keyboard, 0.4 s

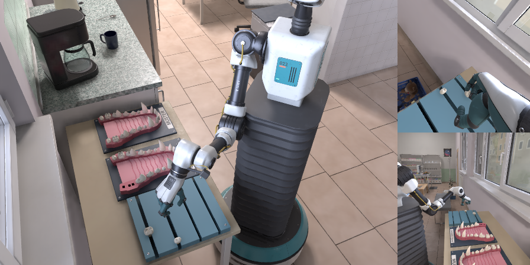R -89 1044 690, 7 99 -10, -69 -2 -72, 24, tips 16 19 106, 17 73 108, 6 43 74, -10 40 66, -22 39 59. Base. Camera 1145, 0 69 72, 100 0 0

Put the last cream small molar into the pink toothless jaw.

> d6 f43 s44 i4 e17 j3 x2 thumb 0 0 1 index 0 0 1 middle -1 0 0 ring 0 1 0
